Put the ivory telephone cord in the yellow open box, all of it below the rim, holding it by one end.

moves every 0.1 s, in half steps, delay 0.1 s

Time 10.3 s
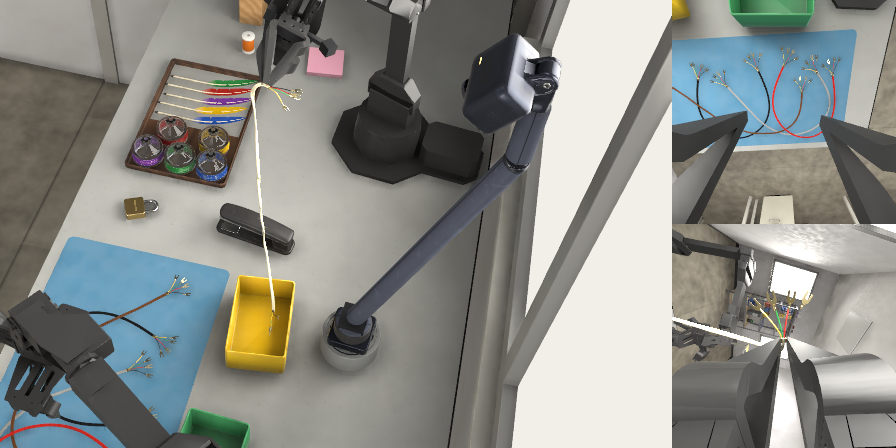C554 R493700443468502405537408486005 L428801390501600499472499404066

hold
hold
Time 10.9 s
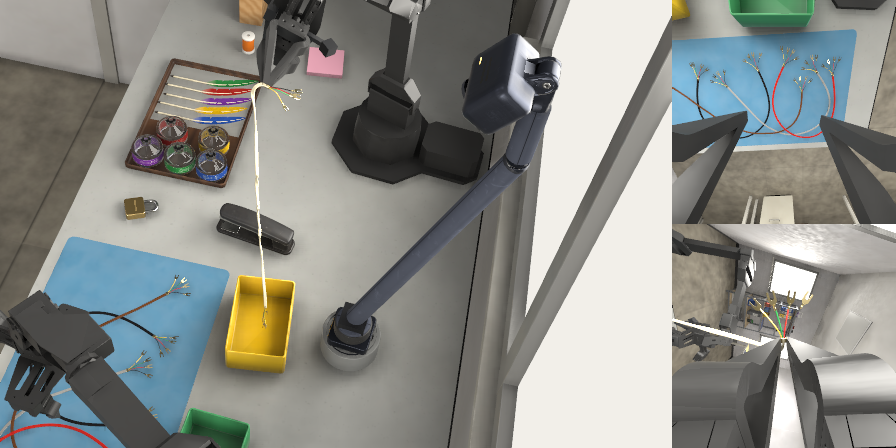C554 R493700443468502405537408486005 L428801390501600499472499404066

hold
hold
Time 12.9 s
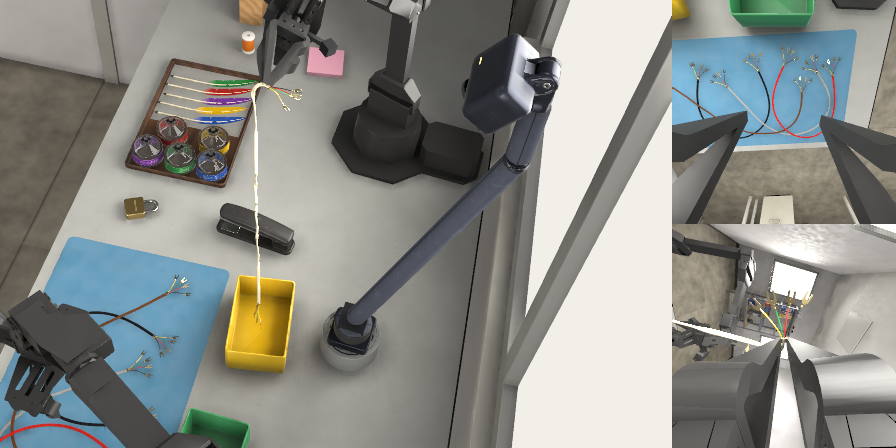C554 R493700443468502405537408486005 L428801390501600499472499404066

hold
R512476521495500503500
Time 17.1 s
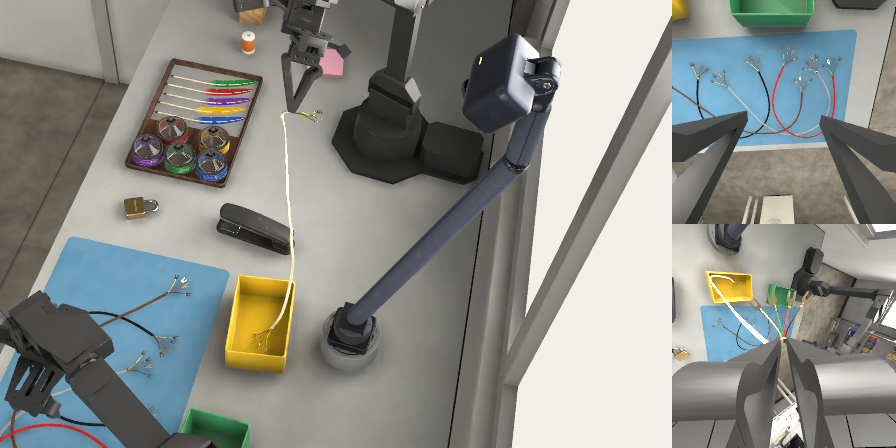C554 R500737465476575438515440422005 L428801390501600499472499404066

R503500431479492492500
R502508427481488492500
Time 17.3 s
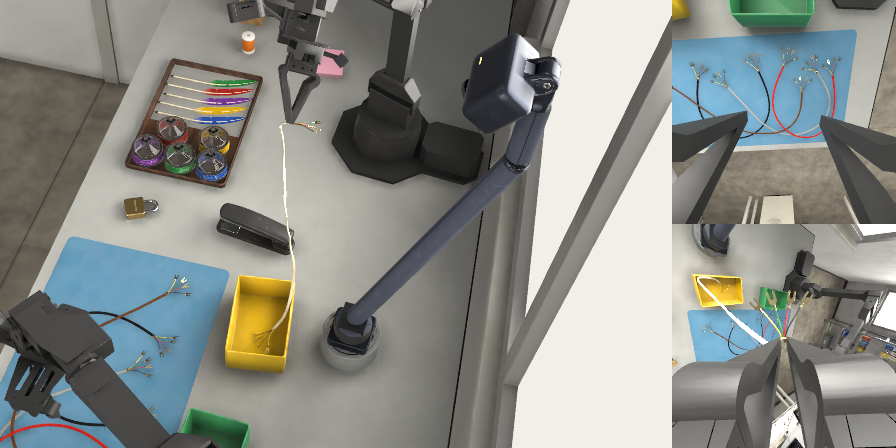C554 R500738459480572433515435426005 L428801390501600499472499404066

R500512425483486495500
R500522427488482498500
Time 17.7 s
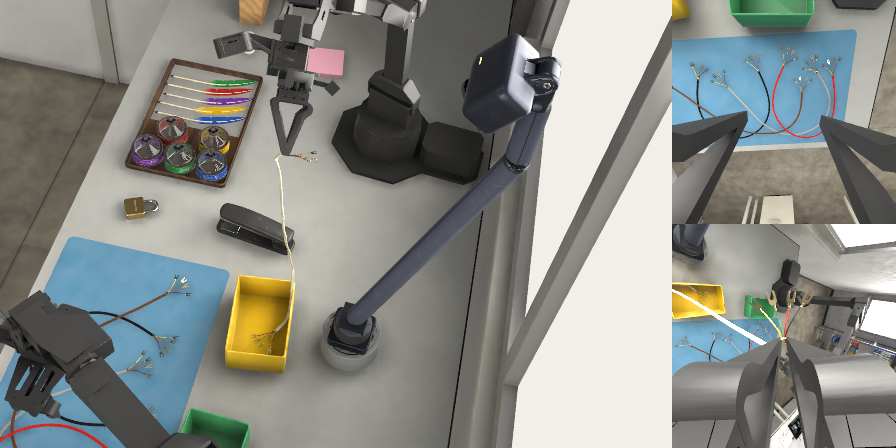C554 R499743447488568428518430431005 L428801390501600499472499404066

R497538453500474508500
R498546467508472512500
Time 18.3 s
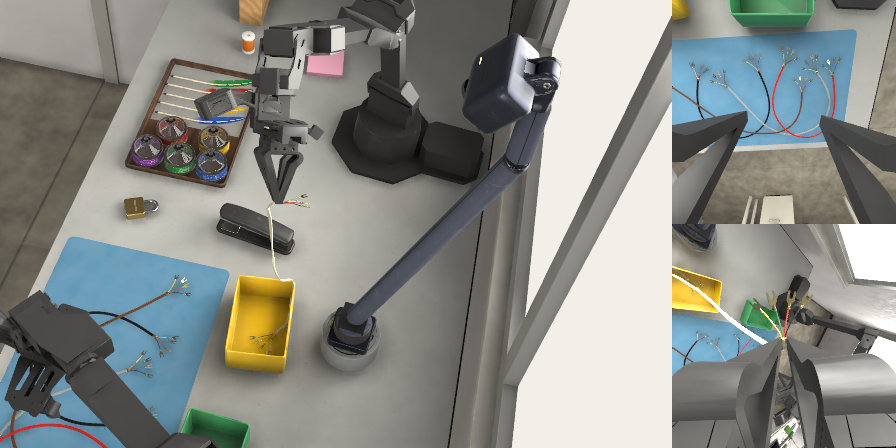C554 R497755439498574432539438432005 L428801390501600499472499404066

R495570536539460520500
R496580542544458516500
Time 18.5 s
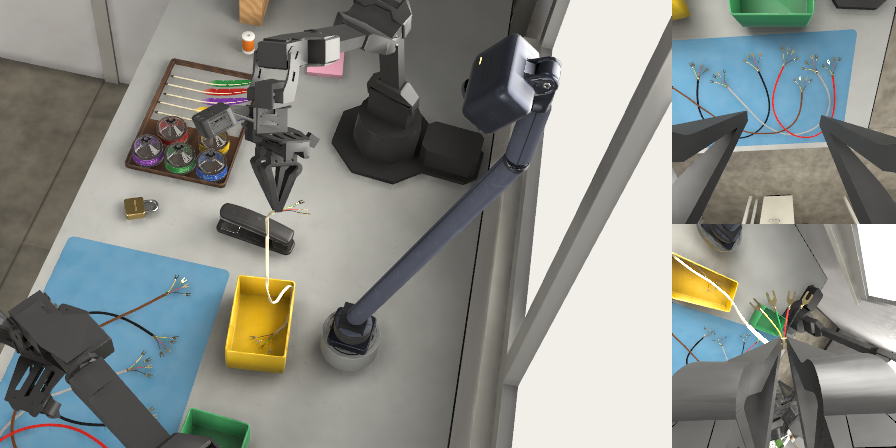C554 R497763441501582442552450431005 L428801390501600499472499404066

R496582544546454513500
R496588544547454509500
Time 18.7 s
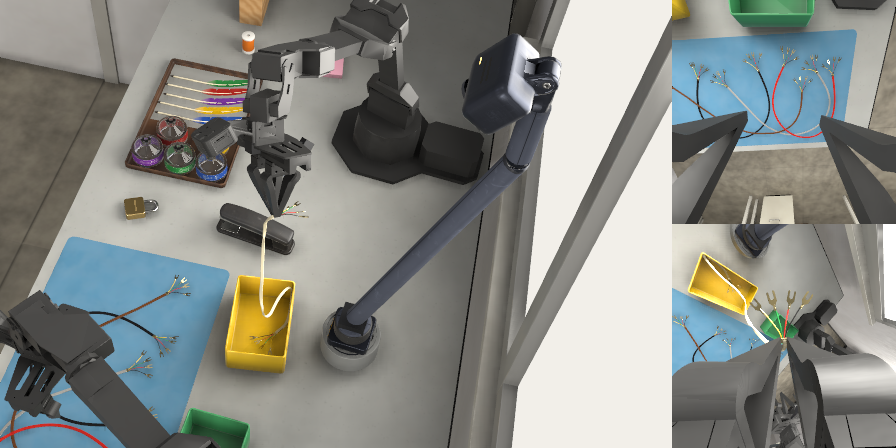C554 R497770444503588453563462433005 L428801390501600499472499404066

R496592542546452505500
R497590536538454503500
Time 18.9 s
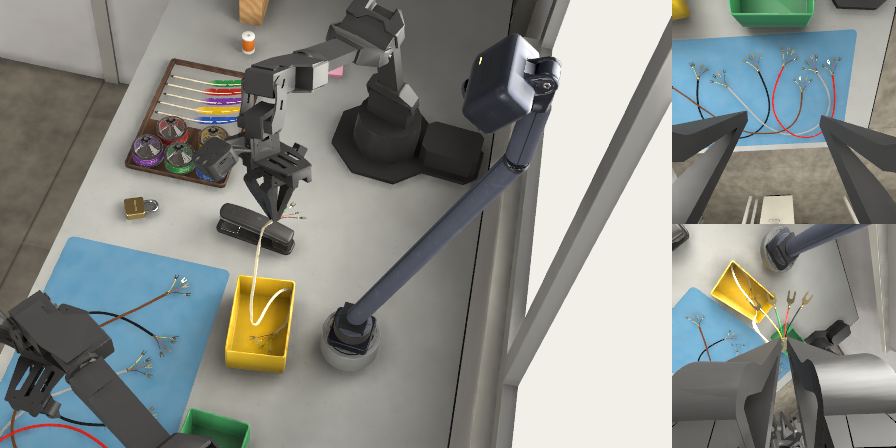C554 R496779448507594467573473437005 L428801390501600499472499404066

R498598530533454500500
R498602522522456500500
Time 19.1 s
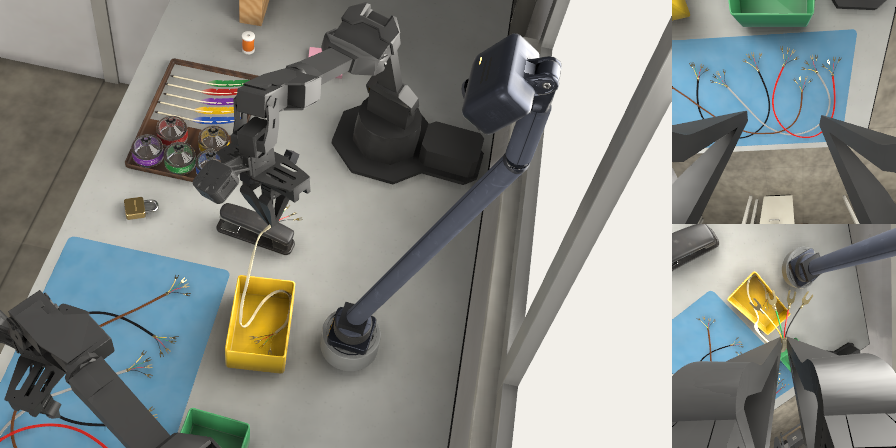C554 R496786451510597479581480445005 L428801390501600499472499404066

R499606514512458502500
R497610504504462503500
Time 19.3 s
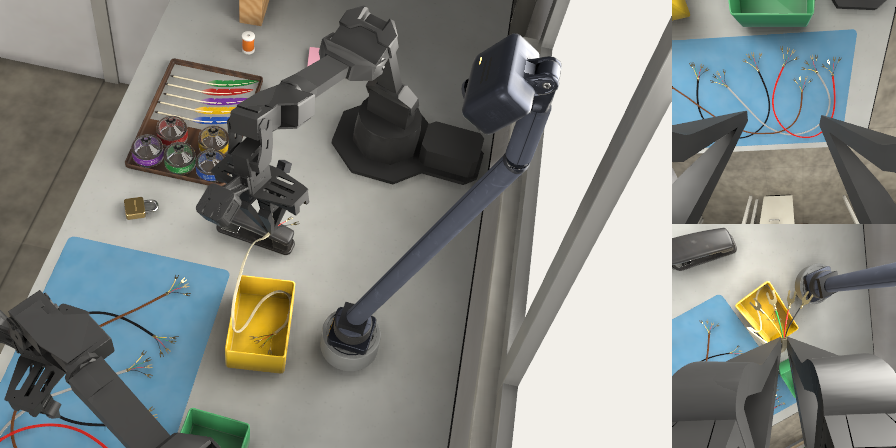C554 R495795453513598487588483456005 L428801390501600499472499404066

R495612493497466504500
R495614483491470502500
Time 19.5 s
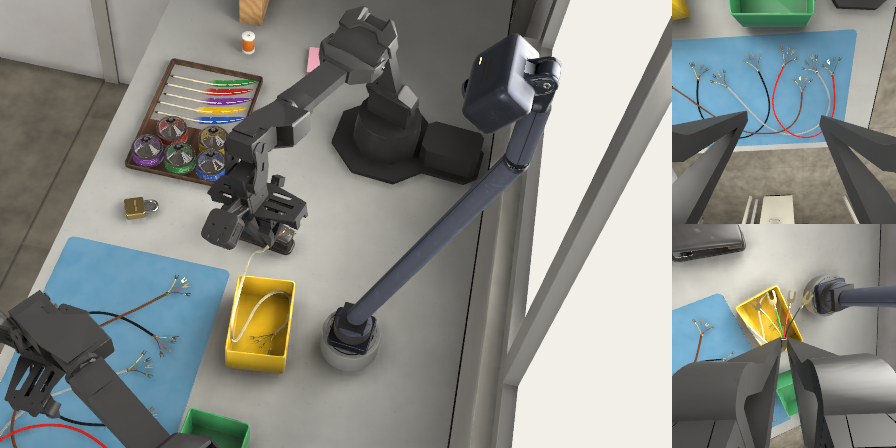C554 R495806453514599490592484465005 L428801390501600499472499404066

R493622474492474500500
R494630468492480499500
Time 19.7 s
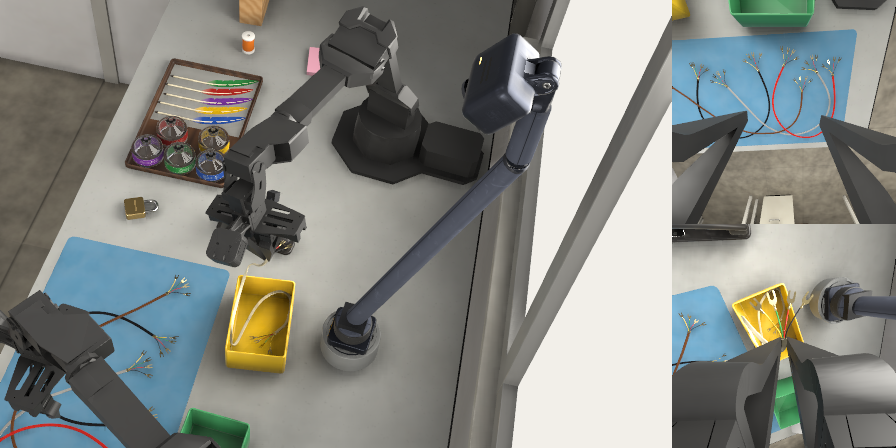C554 R494815451514598490595484474005 L428801390501600499472499404066

R492632466493484497500
R493628464491490496500
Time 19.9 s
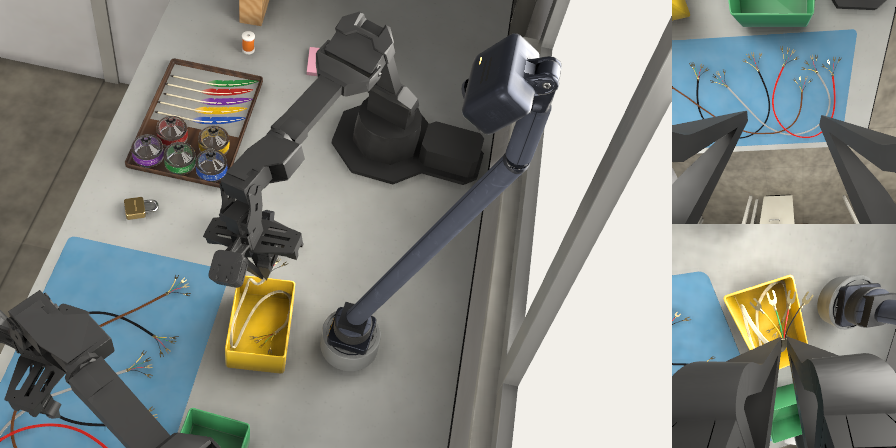C554 R494826449515598489596483480005 L428801390501600499472499404066

R495620464493494495500
R494594468
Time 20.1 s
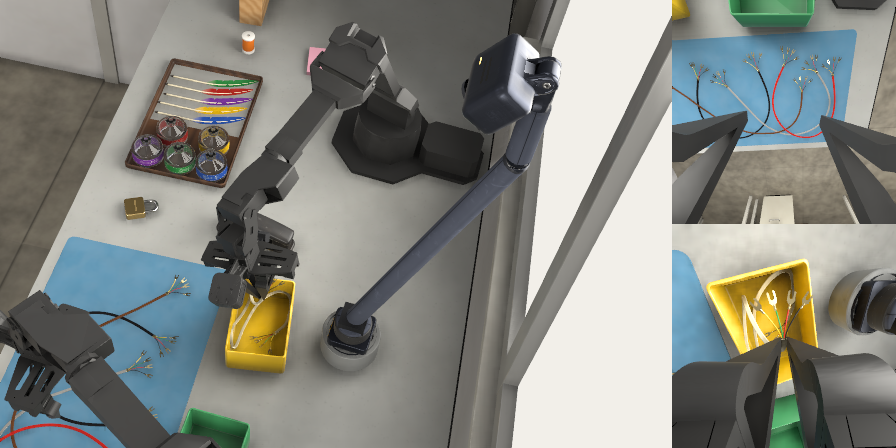C554 R493837446517598488597481484005 L428801390501600499472499404066

R494568477494500497500
R497534483
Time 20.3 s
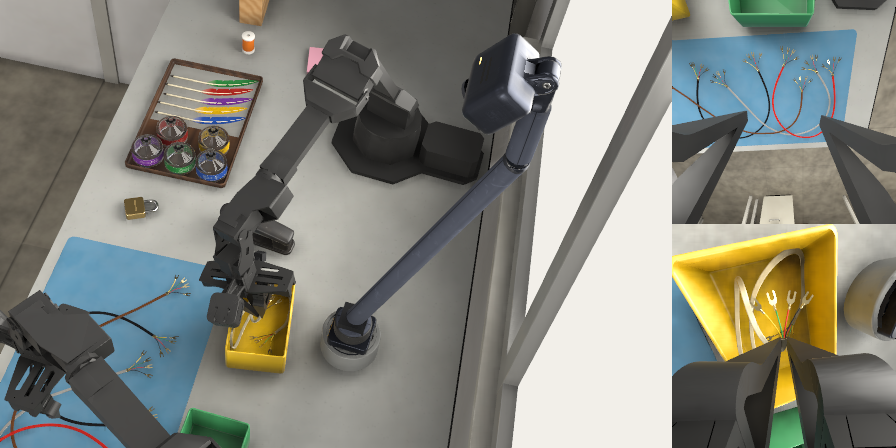C554 R493845445518598488597480484005 L428801390501600499472499404066

hold
hold
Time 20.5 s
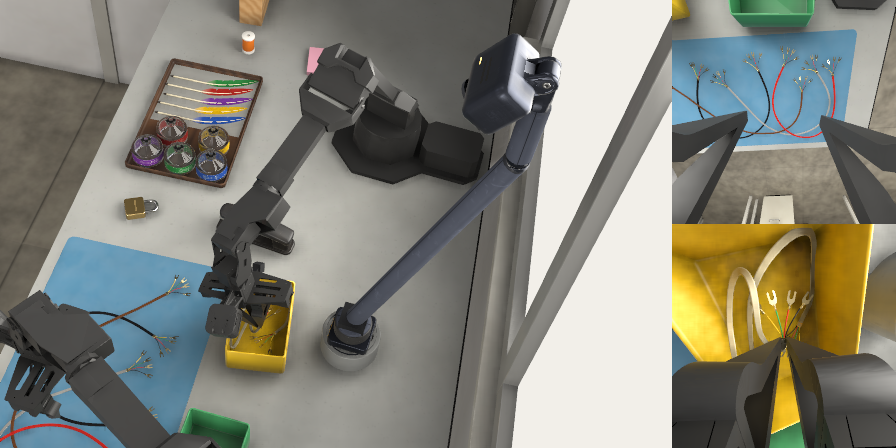C554 R493849443519597487597479485005 L428801390501600499472499404066

R499494496
R499494496498500500510
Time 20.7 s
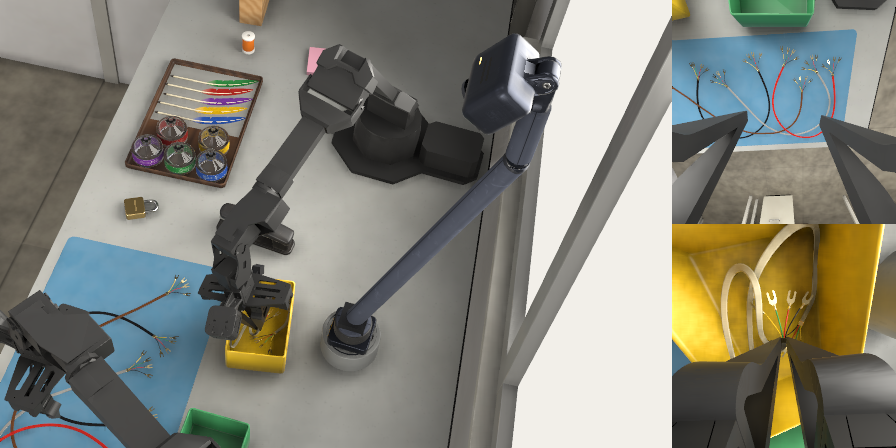C554 R493850443519597486597479484005 L428801390501600499472499404066

R499494496498500500509
hold
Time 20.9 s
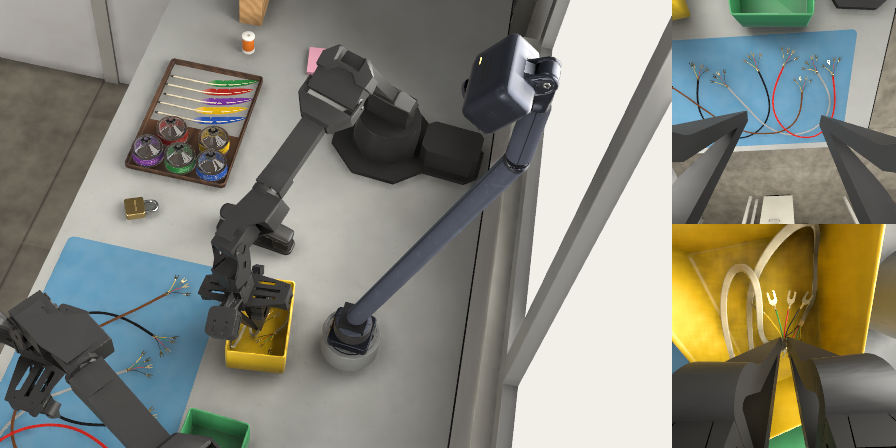C554 R493850443519597486597479484010 L428801390501600499472499404066

hold
hold
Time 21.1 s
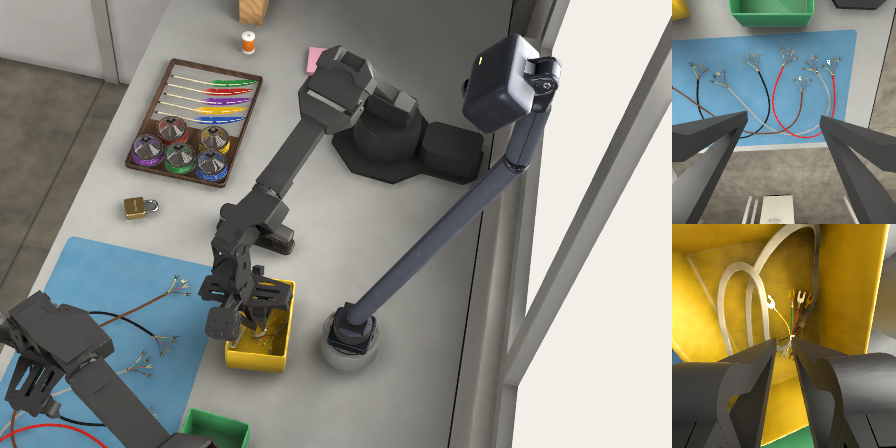C554 R493850443519597487596479484014 L428801390501600499472499404066

R499480494
R499470494498500502500
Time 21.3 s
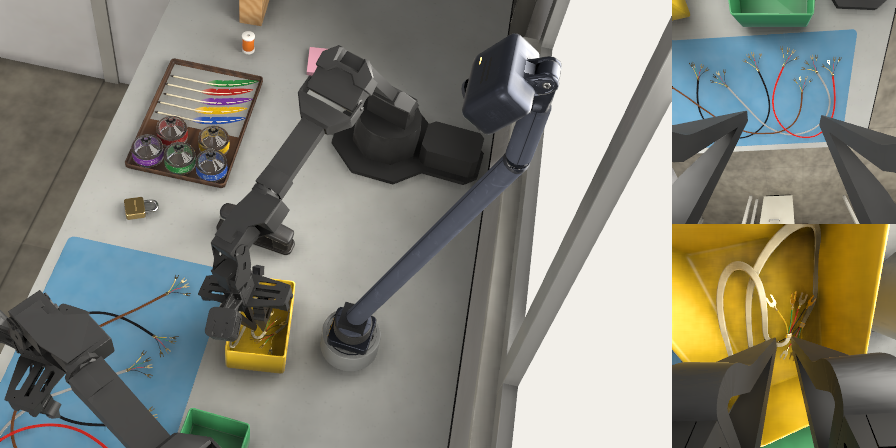C554 R493850443519597487596479484014 L428801390501600499472499404066

R499452496497500504500
R497428495499500506500
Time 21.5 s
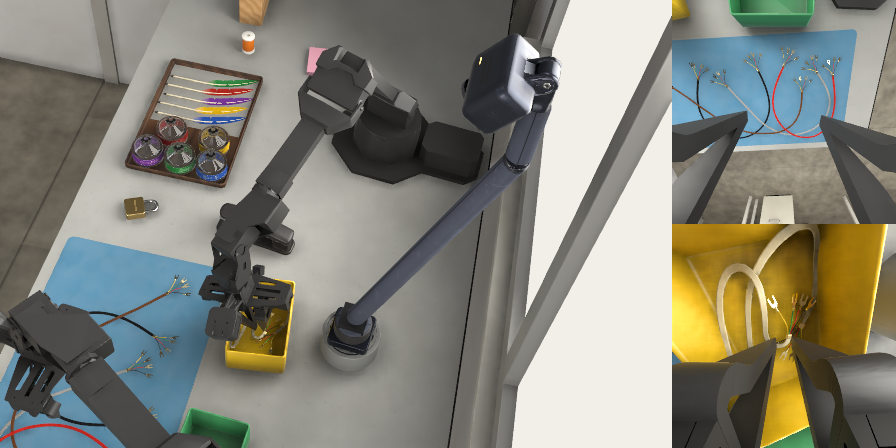C554 R493850443520597488596478484014 L428801390501600499472499404066

R496398497498498510500
R496366501496498511540
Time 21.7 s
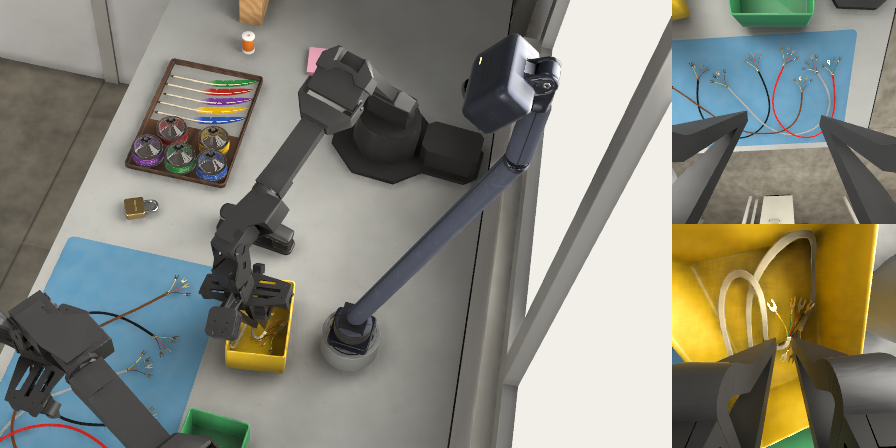C554 R493849444520598490596479483014 L428801390501600499472499404066

R495346507495498515540
R495338517495500515540
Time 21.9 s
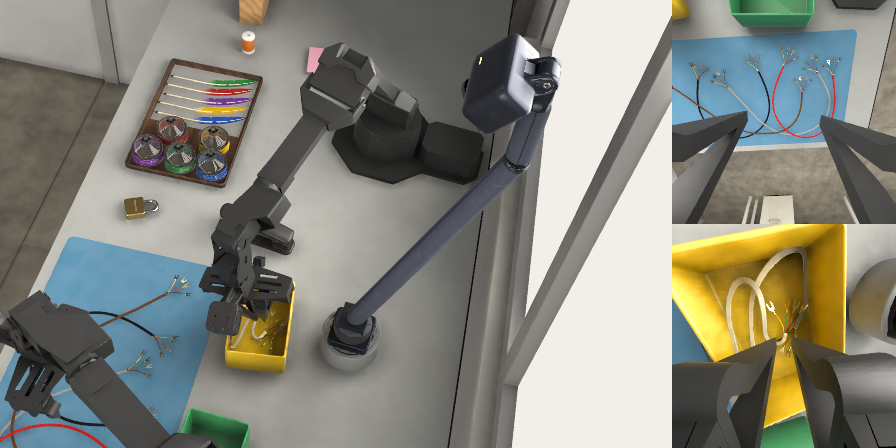C554 R493843445519598492597480484015 L428801390501600499472499404066

R495338528495500515540
R498342534495500513533
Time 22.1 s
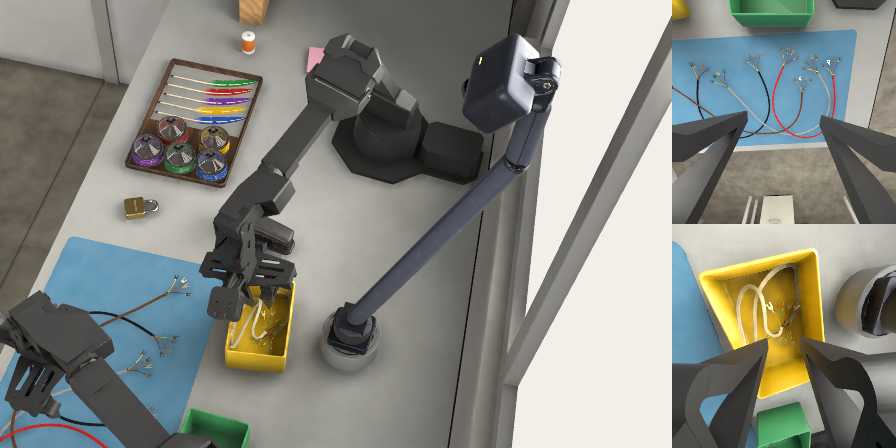C554 R493831447515599493597484483038 L428801390501600499472499404066

R497356536495500513500
R497376536496500511500
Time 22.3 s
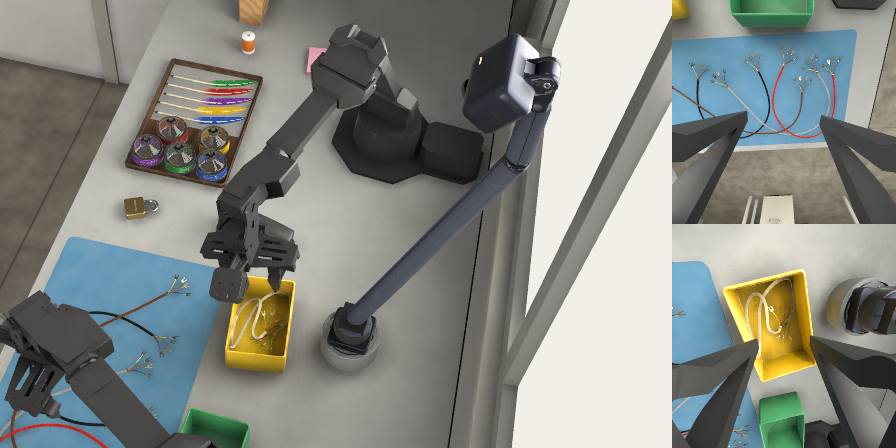C554 R493824449514599494598485483051 L428801390501600499472499404066

R496400530496500511500
R496420522
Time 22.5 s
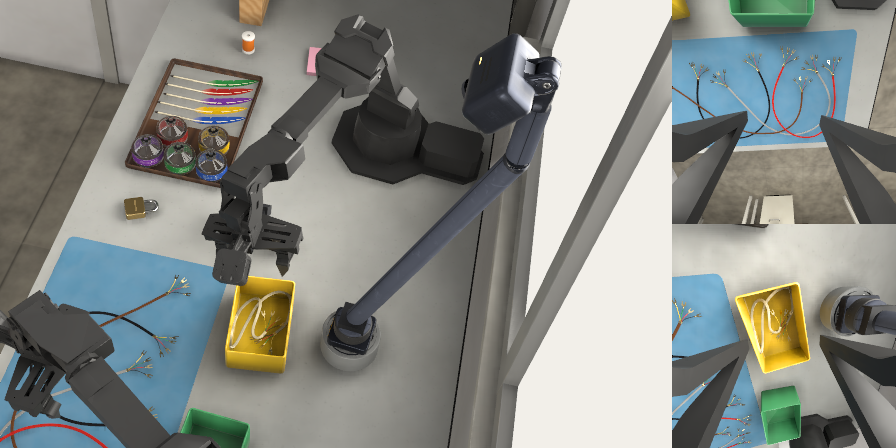C554 R493815453511599495598488484066 L428801390501600499472499404066

hold
R497450506
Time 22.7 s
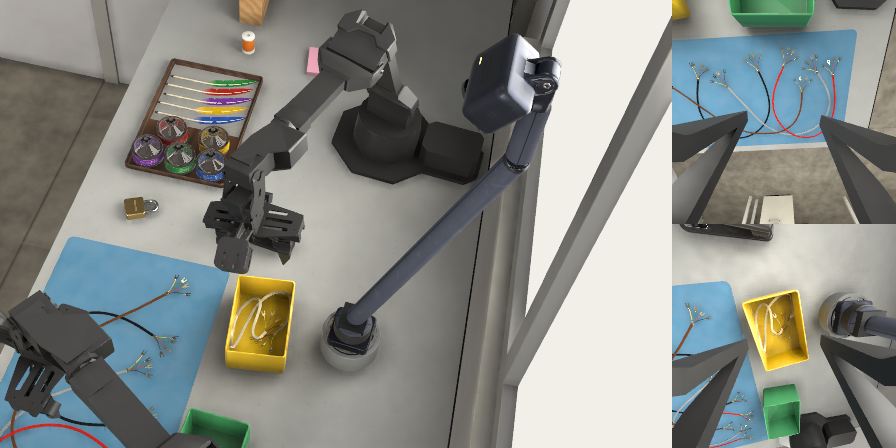C554 R493812454510599496598489484066 L428801390501600499472499404066

hold
hold
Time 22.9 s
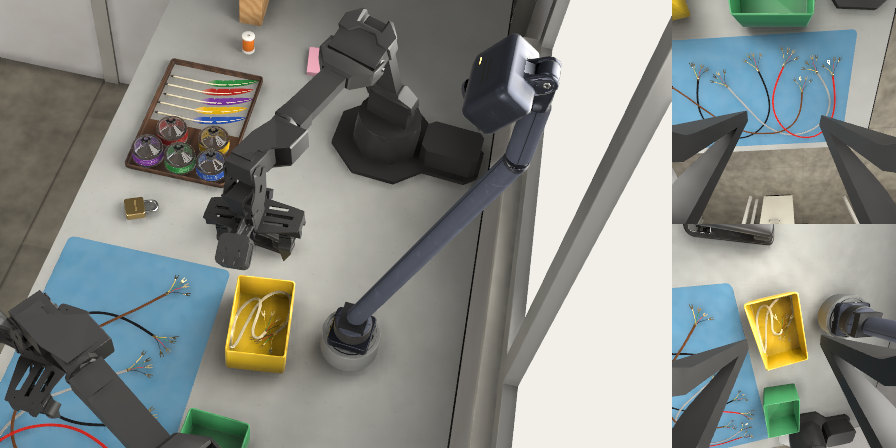C554 R493811455510599496598489484066 L428801390501600499472499404066

hold
hold
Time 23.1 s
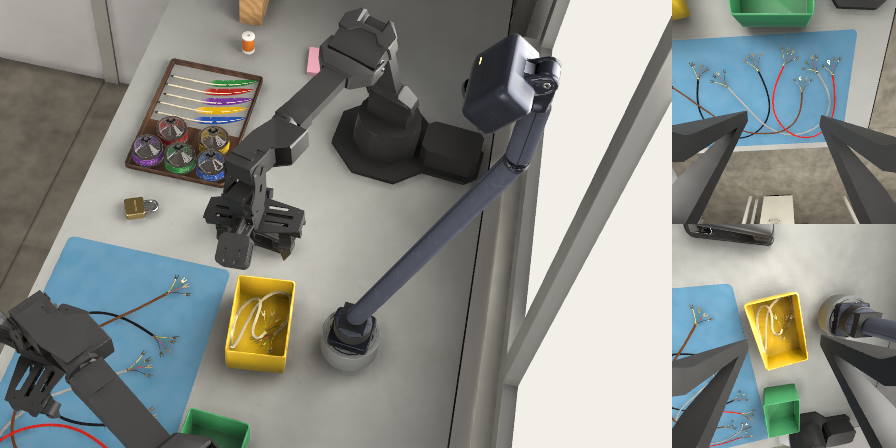C554 R493811455510599496598489484066 L428801390501600499472499404066

hold
hold
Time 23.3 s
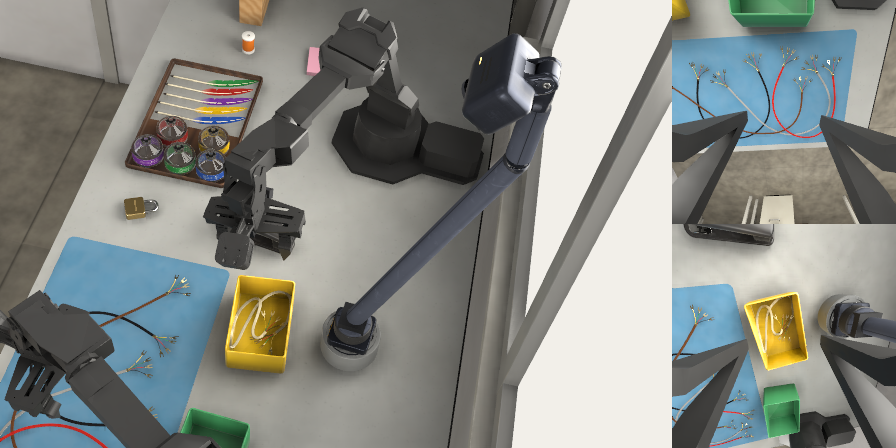C554 R493811455510599496598489484066 L428801390501600499472499404066

hold
hold
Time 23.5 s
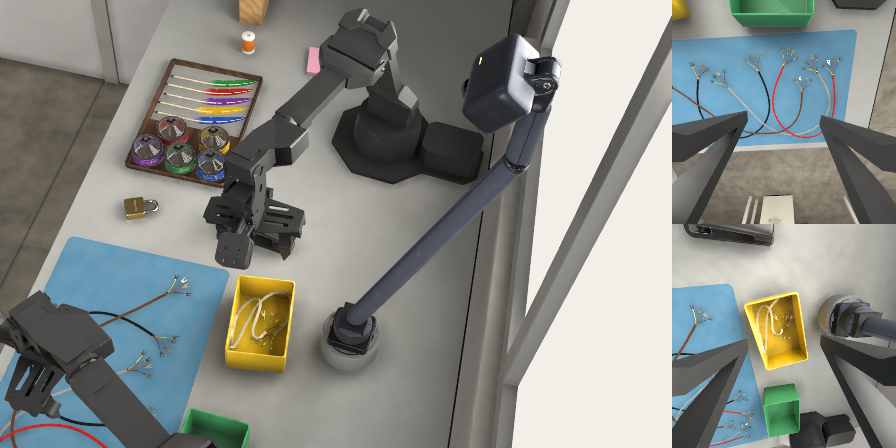C554 R493811455510599496598489484066 L428801390501600499472499404066

hold
hold
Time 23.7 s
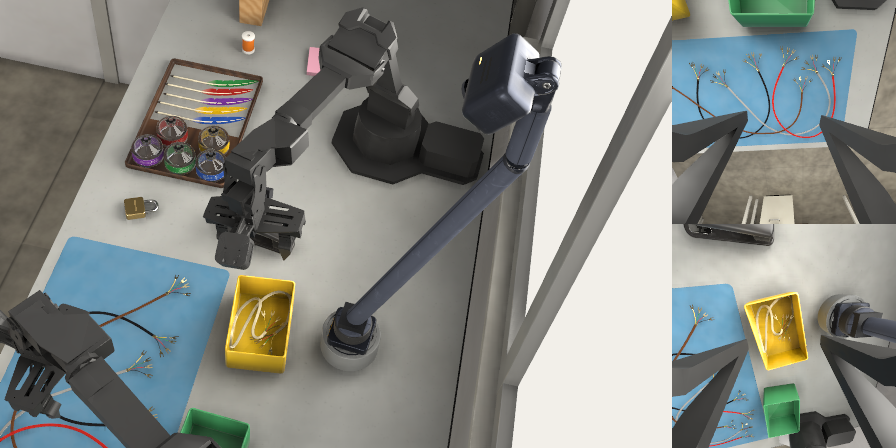C554 R493811455510599496598489484066 L428801390501600499472499404066

done
